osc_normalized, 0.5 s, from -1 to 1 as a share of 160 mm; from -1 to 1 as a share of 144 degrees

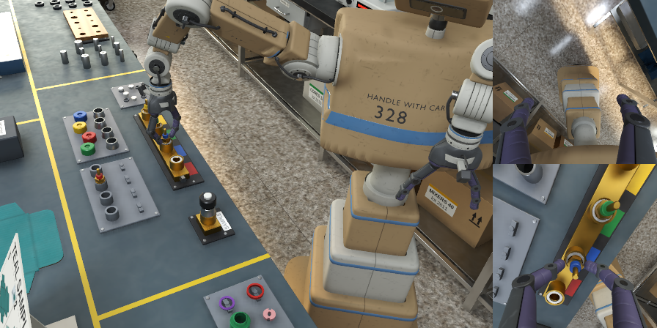R 11 -641 64, -1 0 -100, -86 50 1, 29, tips 0 -23 146, 0 22 146. L 282 31 192, 0 0 -100, 0 -100 0, 126, tips 0 75 146, 0 -74 147. Base. Camera 1032 -276 828, -77 -10 -63, -15 99 4

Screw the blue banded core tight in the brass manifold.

[0.005, 0.001, 0.000, 0.003, -0.003, 0.434, 0.54, 0.000, 0.000, 0.000, 0.000, 0.000, 0.000, 0.000, 0.000, 0.000, 0.000, 0.000, 0.000, -1.00, 0.000, 0.000, 0.000, 0.000, 0.000, 0.000, 0.000, 0.000, 0.000]
